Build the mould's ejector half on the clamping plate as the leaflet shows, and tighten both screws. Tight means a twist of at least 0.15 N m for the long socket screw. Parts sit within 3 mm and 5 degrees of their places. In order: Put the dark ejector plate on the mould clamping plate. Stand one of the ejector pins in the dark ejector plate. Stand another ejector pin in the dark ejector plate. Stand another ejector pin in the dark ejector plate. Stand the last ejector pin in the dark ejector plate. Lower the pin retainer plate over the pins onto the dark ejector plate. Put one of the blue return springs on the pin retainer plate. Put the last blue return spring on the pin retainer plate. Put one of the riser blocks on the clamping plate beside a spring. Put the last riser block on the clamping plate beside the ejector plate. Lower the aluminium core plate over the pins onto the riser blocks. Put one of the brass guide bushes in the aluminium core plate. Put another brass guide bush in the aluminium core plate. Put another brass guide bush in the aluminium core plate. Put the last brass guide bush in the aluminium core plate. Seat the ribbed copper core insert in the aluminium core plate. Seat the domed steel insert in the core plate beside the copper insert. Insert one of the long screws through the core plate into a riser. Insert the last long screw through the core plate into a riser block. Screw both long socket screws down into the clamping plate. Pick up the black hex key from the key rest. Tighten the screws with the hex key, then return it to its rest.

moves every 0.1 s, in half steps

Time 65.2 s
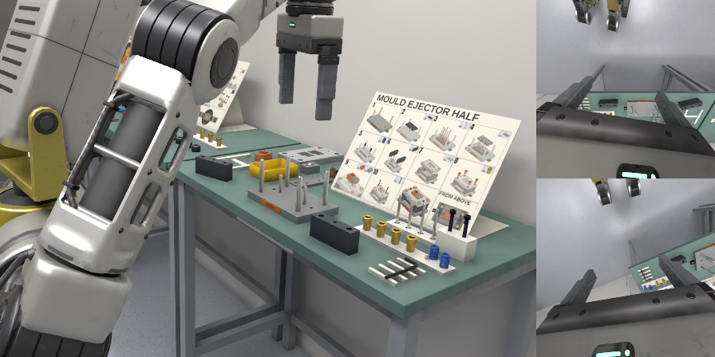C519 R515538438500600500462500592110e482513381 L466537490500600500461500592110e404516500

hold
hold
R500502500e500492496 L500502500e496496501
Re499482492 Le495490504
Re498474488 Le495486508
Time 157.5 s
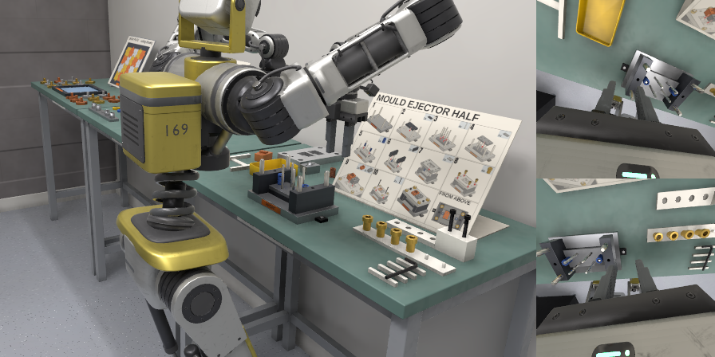C519 R543582542500600500570500429035e567504478 L504582589500600500571500429035e449519635

hold
hold
hold
hold
hold
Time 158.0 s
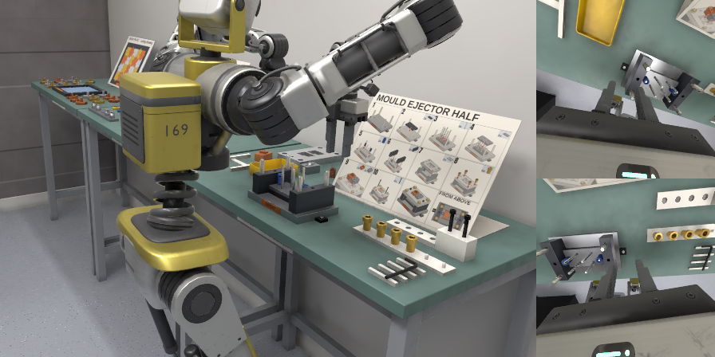C519 R543582542500600500570500429035e567504478 L504582589500600500570500429035e449519635

R507504491500494500500 L505504513500494500500
R518510479500488500500 L513510529500486500500
R534522460500476500500 L525518555500472500500
R551530443500464500503 L534526579500460500497
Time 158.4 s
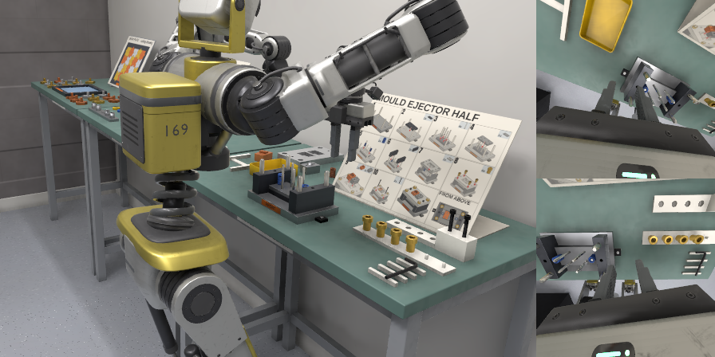C519 R547585537500600500577500436035e569507472 L507584595500600500578500437035e447521635

R563538428500456500500 L542532597500450500500
R571542420500450500500 L547534609500446500500
R573544415500448500500e501546404 L548534612500444500500e514512503
R573544415497448499500 L548536612502444499500e524510502
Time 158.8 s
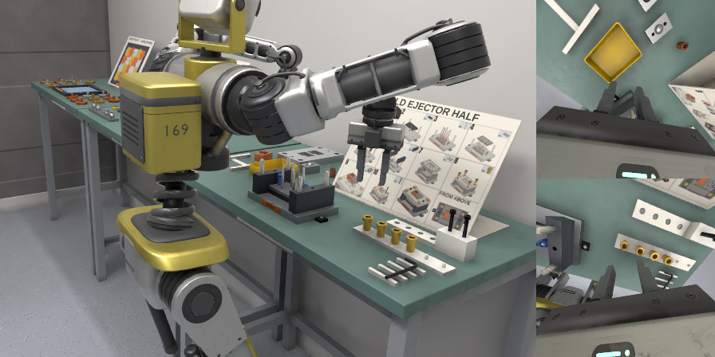C519 R562593521499600501594501466038e572518452 L517591618500600499596500472032e448526637

R571542416499448498500 L548536612502444499500e534510500
R568544419500448500503e483566414 L548536612502444499496
R559550434500458500500e485560437 L550534612502444499500
R543554450497470499500e490546461 L549536610502444499500
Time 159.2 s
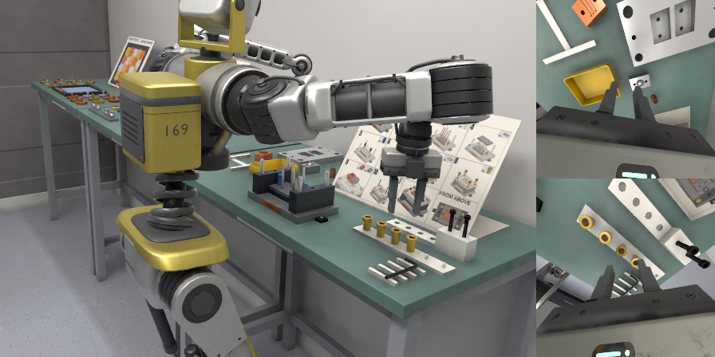C519 R576603504499600501600501501041e568530434 L527599642500600499599500513028e456528637

R524546474497482499500 L548536608502446499500
R509534490499492498500 L547532604502448499500
R501520497 L542538589502454499500
R500508500 L533548571502464499500
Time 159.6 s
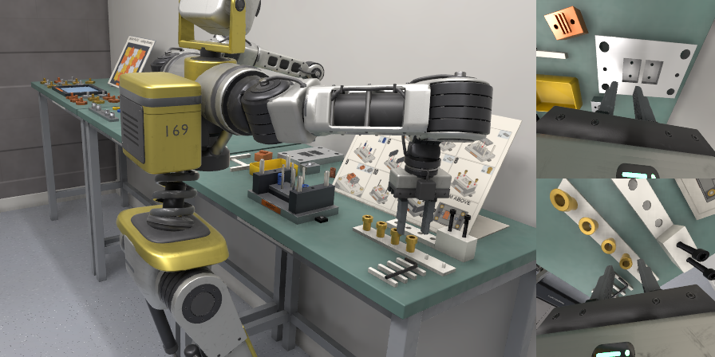C519 R579611500500600500599500510041e568534433 L536607663499600499587501549028e473536634

L523548545501478497500
L514540520501490497500
L507524506
hold
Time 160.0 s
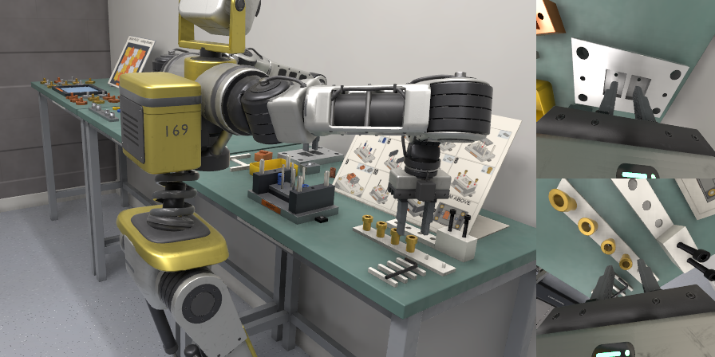C519 R579611500500600500600500510041e568534433 L539615670500600500581500558028e481544630

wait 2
L500500500
hold
L499502498
hold
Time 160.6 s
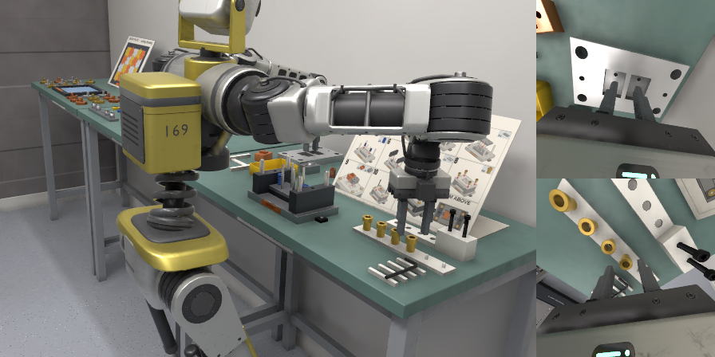C519 R579611500500600500600500510041e568534433 L539616669500600500581500558028e480544631

hold
hold
L502510499
L504520499
L504524499
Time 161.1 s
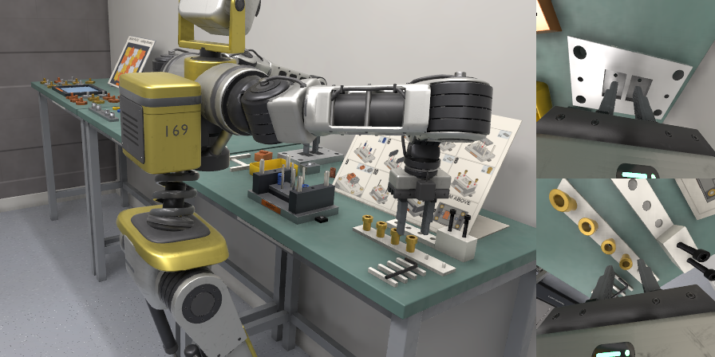C519 R579611500500600500600500510041e568534433 L539618669500600500581500558028e481545630

L500520500
L500510500
hold
hold
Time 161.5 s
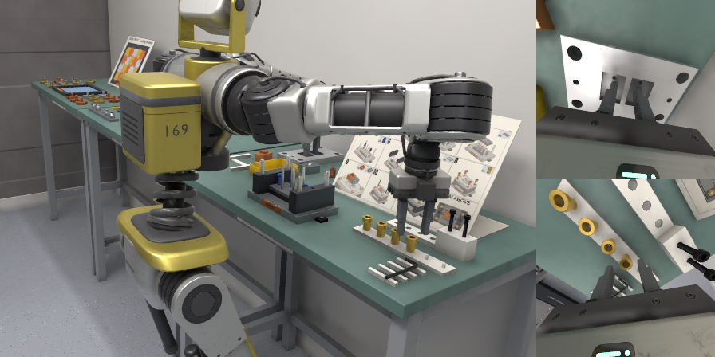C519 R579611500500600500600500510041e568534433 L539620669500600500581500558028e482547630

L500500500500500500472
hold
hold
hold
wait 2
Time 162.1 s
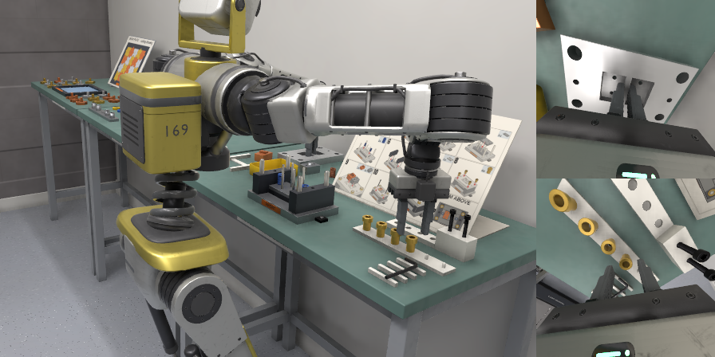C519 R579611500500600500600500510041e568534433 L539620669500600500581500558008e482547630

L500494500
L500486500
L500480500500500500500
L500474500
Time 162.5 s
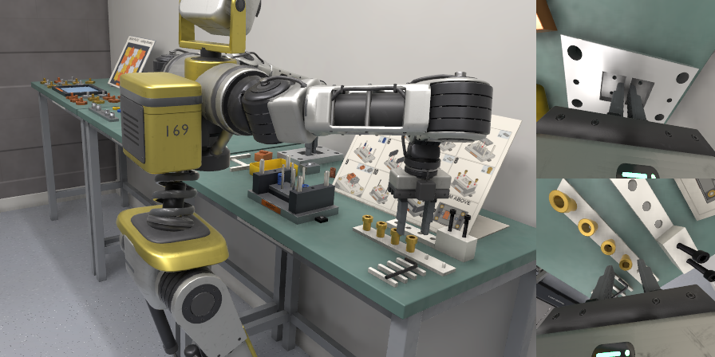C519 R579611501500600500600500510041e568534433 L539619669500600500581500558008e481546630

L502478499
L502478499
hold
hold
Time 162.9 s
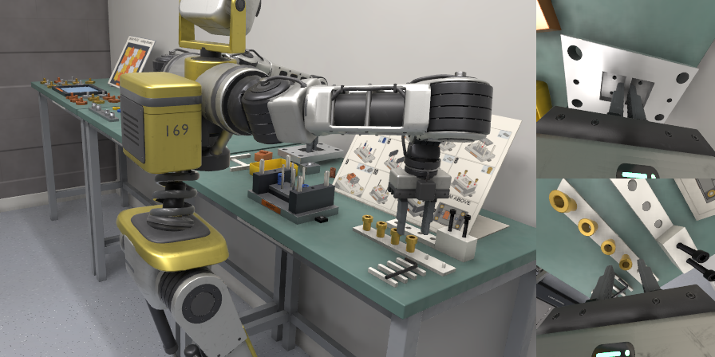C519 R579611500500600500600500510041e568534433 L539617669500600500581500558008e481545630

hold
hold
L499476496
L498458490500504500500
L495446470500512500500
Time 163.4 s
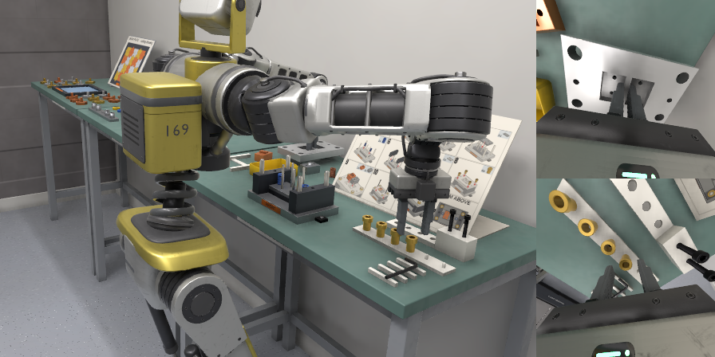C519 R579611501500600500600500510041e568534433 L539614669500600500582500557008e479542631

L491446448500522500500
L485454431500528500500
L484464423500532500500
L485470420500534500500
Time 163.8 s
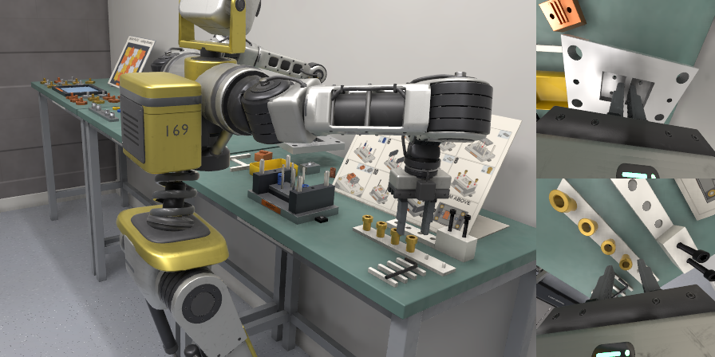C519 R579611500500600500600500510041e568534433 L537606655500600500592500540008e469534634

L486470422498532501500
L485468420498532501500
L485468420500534500500e479476501
L485470420499534498500e483476500
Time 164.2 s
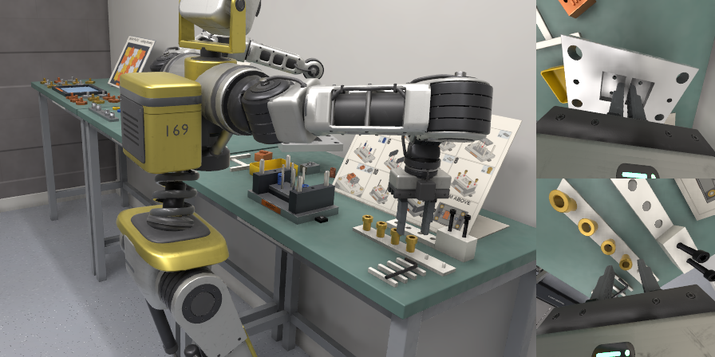C519 R579611501500600500600500510041e568534433 L533600639500600500599500516008e463529635

L485472420500532500500e487480499
L485470420500532500500e492482496
L486470422500534500500e496480495
L486470422498534501500
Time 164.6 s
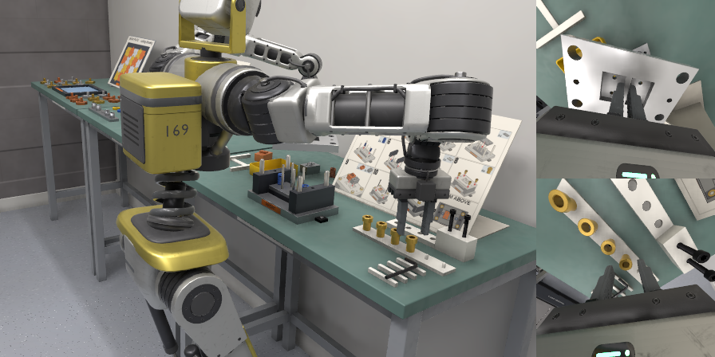C519 R579611500500600500600500510041e568534433 L530596622500600501600500491008e461525635

L485470420498532501500
L485470420500532500500
L485470420500534500500
L486472422500534500500
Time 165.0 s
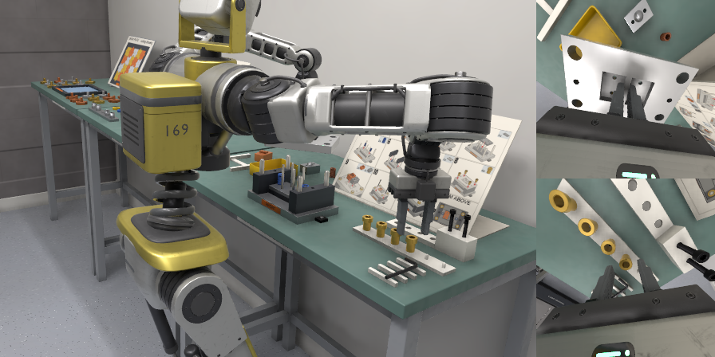C519 R579611500500600500600500510041e568534433 L527591605500600500594500467008e462522634

L486472422500532500500
L484472423500532500500
L483470421498532501500
L483470421498532501500e527476481
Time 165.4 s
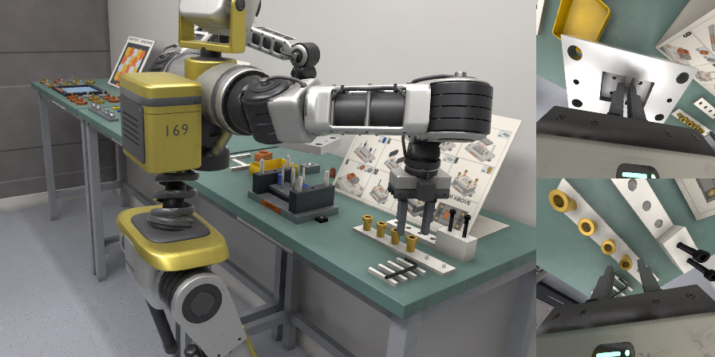C519 R579611500500600500600500510041e568534433 L524586588500600500584500445008e467518631

L486472422500534500500e532472477
L486476422500534500500e535474474
L486484422500532500500e539480473
L486506433500528500500e542492476
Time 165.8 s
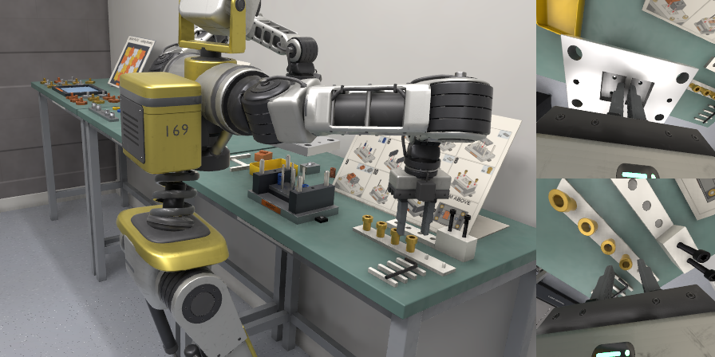C519 R579611500500600500600500510041e568534433 L521582571500600500567500426008e475513625

L489530447500522500500e542504480
L495540468498514501500e532512488
L498534488e519514495
L499516498e506508500
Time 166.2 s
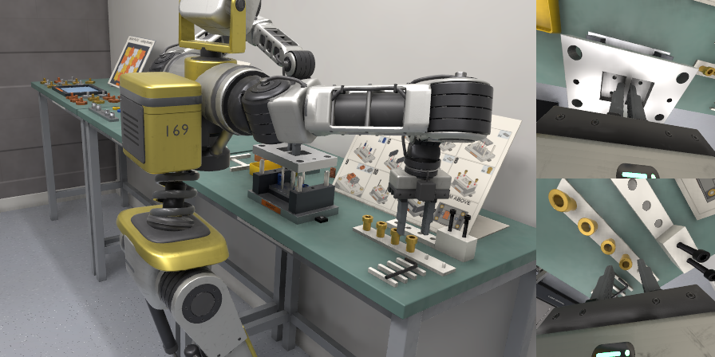C519 R579611500500600500600500510041e568534433 L519590564499600500558500419008e482515623

hold
hold
hold
L501492502
L503494503
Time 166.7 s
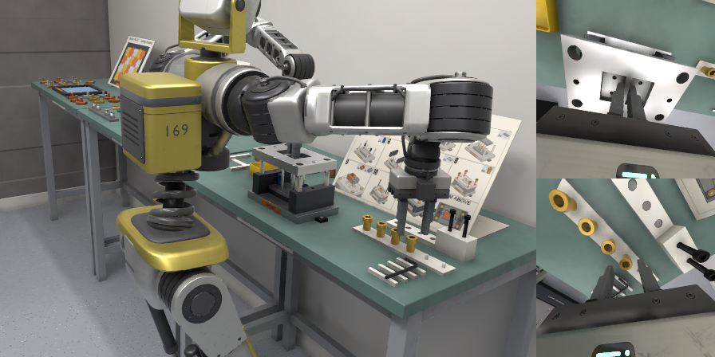C519 R579611500500600500600500510041e568534433 L519591564499600500558500419008e483516623

L503494503
L503494503
L501498502
L500506500
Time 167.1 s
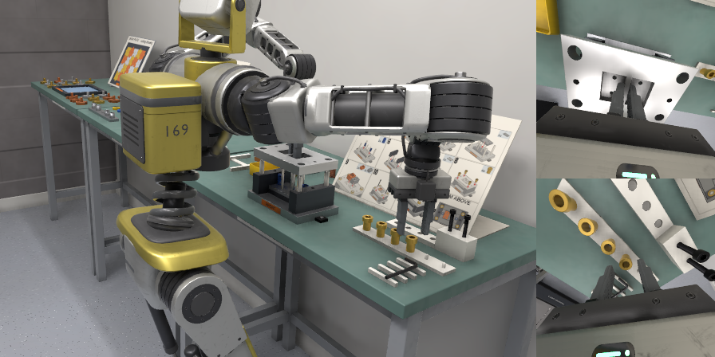C519 R579611500500600500600500510041e568534433 L520592565499600500558500419008e483516623

L497510499
L499508498
hold
hold
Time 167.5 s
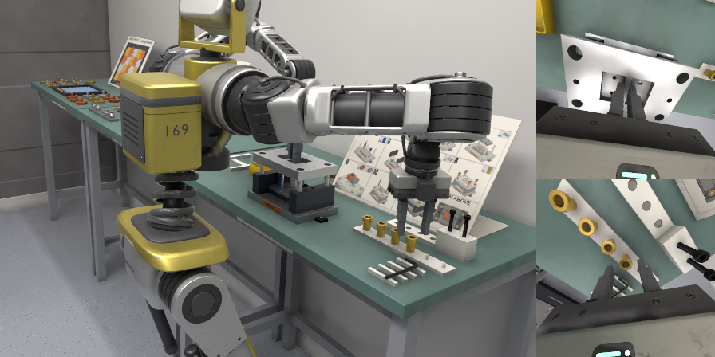C519 R579611500500600500600500510041e568534433 L520595564499600500558500419008e484518623

L500492500
hold
R500502500 L500496500
R500510500 L500508500
R502518499 L497520499
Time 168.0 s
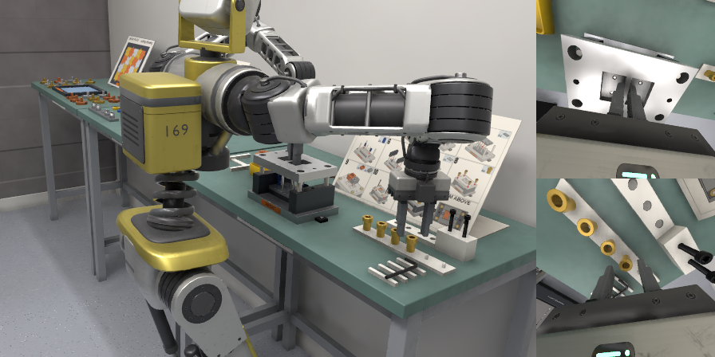C519 R579613500500600500600500510041e568534433 L520597564500600500558500419008e484518623

R502518499e503516501 L497522499
R500516500e502520499 L499518498
R499510498 L500514500
L500510500
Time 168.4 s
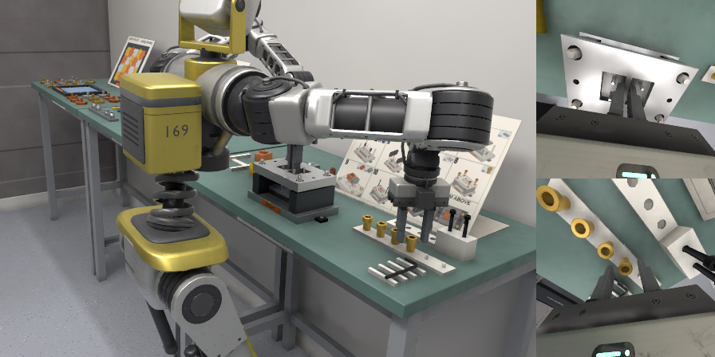C519 R580616500500600500600500510041e569537433 L520602564499600500558500419008e486521623

L498502501
R500500500500500500471 L500496500
hold
hold
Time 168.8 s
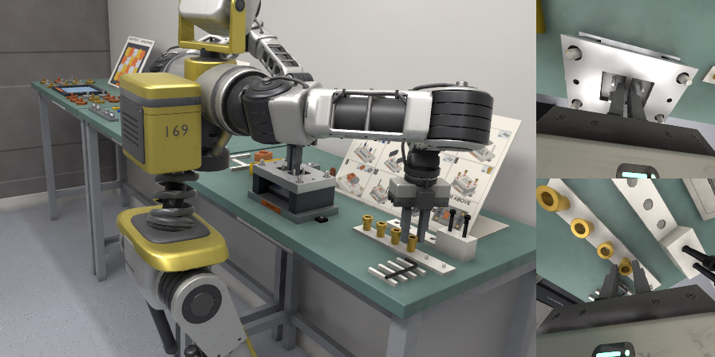C519 R580616500500600500600500510023e569537433 L520602564499600500558500419008e486522623

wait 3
L499490498
L499488498
L501492497
L500498500
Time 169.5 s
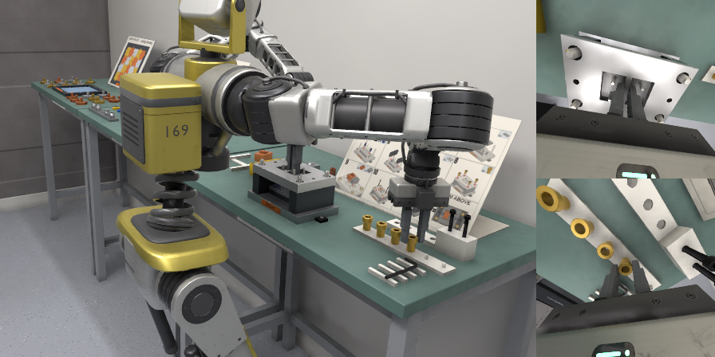C519 R580616500500600500600500510023e569537433 L520602564499600500558500419008e486521623

L500498500
hold
hold
R498484501 L499502498500500500512
R496464501 L499500498
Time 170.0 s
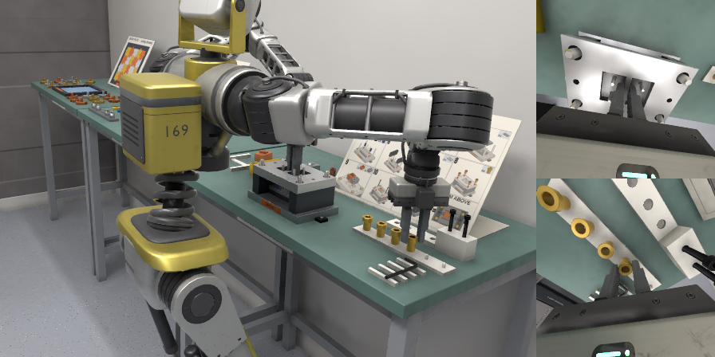C519 R579615500500600500600500510023e568537433 L520602564499600500558500419012e486522623

R490444512
R478434532 L498498501
R456440561 L499486503
R439454582e529460579 L499468503500502500500e489478500
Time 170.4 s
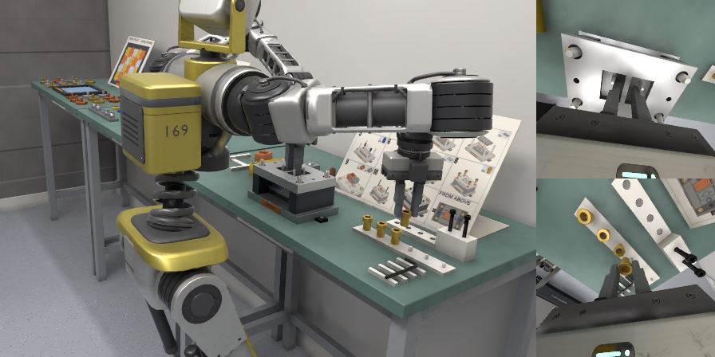C519 R574602507500600500600500510023e570532437 L520601564499600500558500419020e486521623

R428464595e530458600 L502448510500508500500e476470505
R426466600e524460611 L505436524500518500506
R426464600e515466614 L507444548500538500500
R426464600e504466616 L511458571500556500505
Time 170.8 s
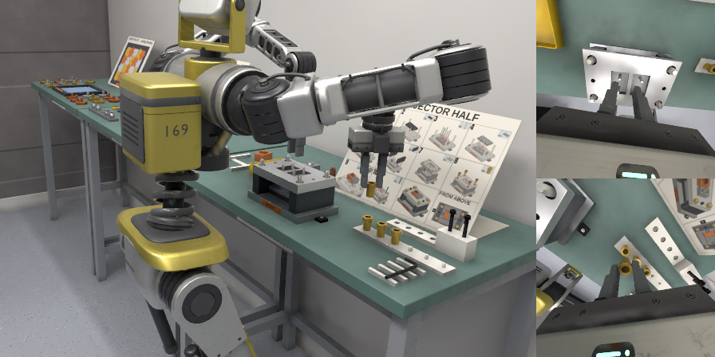C519 R559594528501600499600500510023e575524460 L521589570500600500545500411026e478516625

R426464600e494468615 L514468584500564500500
R429466597e484472613 L516472588500568500505
R438472585 L513474587502570499500
R450482567 L512474585502570499503
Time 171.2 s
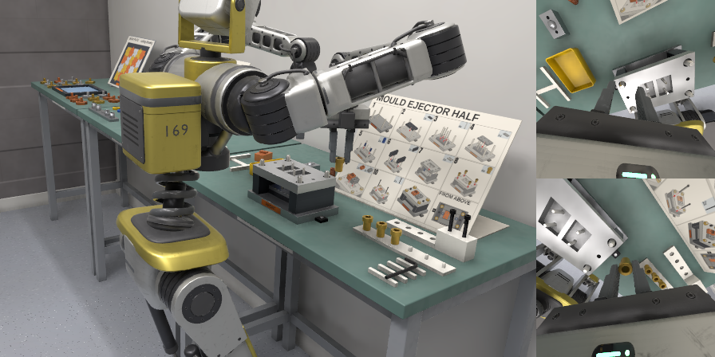C519 R544587549501600499600500510023e572518484 L524583588500600500498500400036e467520632

R468500542 L513480576502562499500
R486516520 L511488564500552500500
R496514508 L508504540500534500500
L505516519502516499500
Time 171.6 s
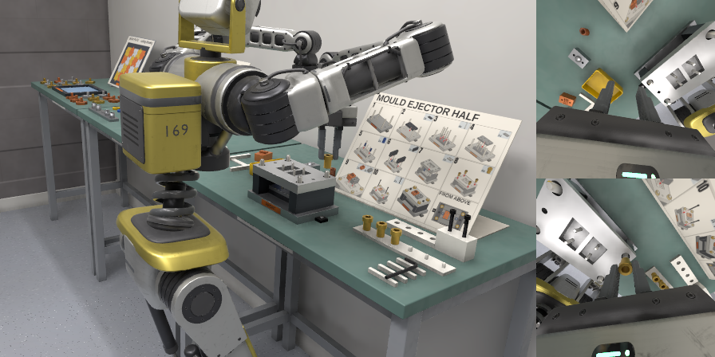C519 R539589555500600500600500510023e571518492 L526580602500600499461499408039e461524634

R500500500 L500514506502506499500
hold
hold
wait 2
R499500498
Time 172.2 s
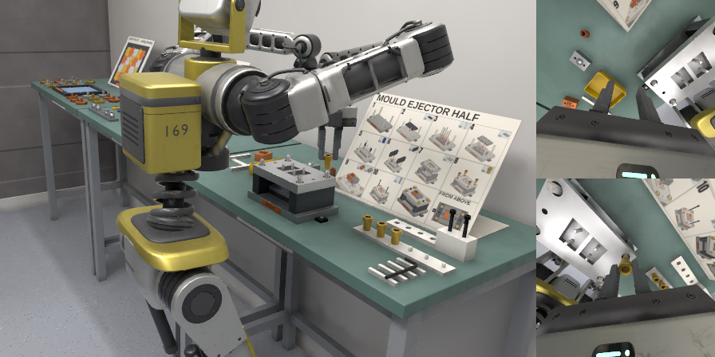C519 R539589555500600500600500510023e571518492 L526582602500600500459500409039e461525635

hold
R502500499
R502508499
R500516500
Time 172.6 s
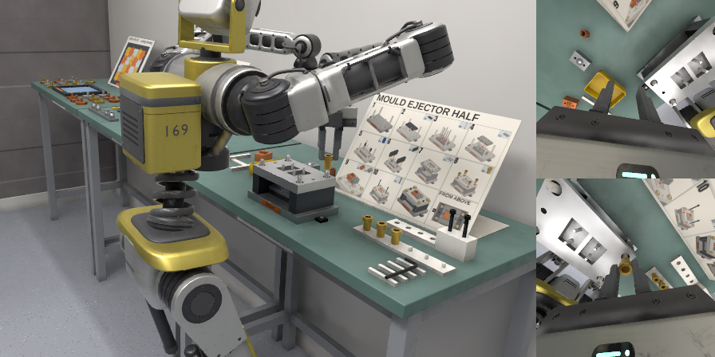C519 R540590555500600500600500510023e571519492 L526582602500600500459500409039e461525635

R500522500
R500524500
R499524498
R500520500
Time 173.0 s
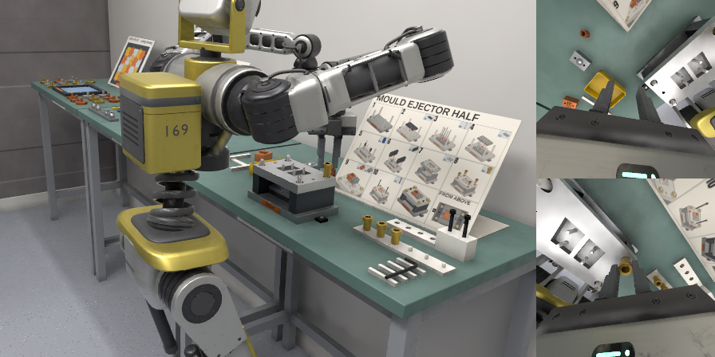C519 R540595554500600500600500510023e572521493 L526582602500600500459500409039e461525635

hold
R500504500
R500500500
hold
R500500500
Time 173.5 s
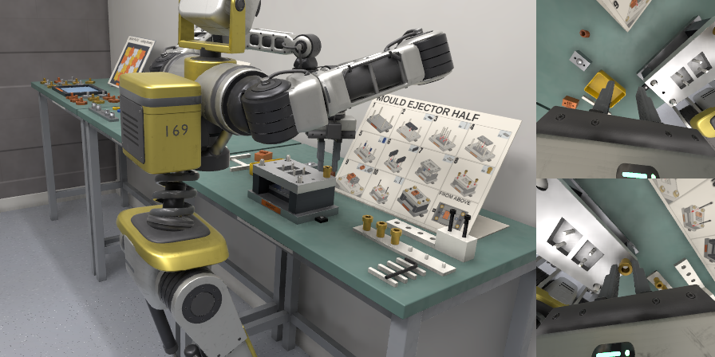C519 R540596554500600500600500510023e572522493 L526582602500600500459500409039e461525635

R500508500
R500518500
R500520500
R500514500
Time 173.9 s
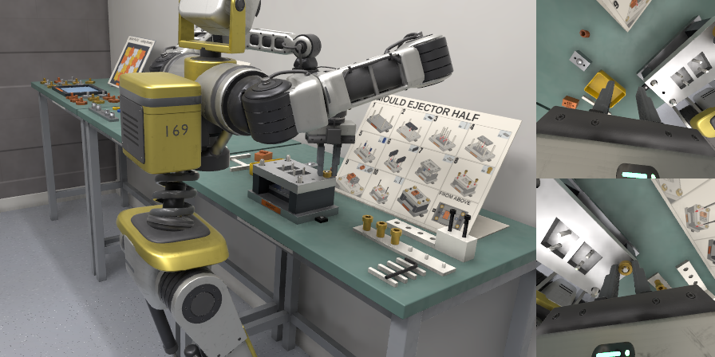C519 R540599554500600500600500510023e572523494 L526582602500600500459500409039e461525635

R500508500
hold
hold
R500502500500500500511
R500500500
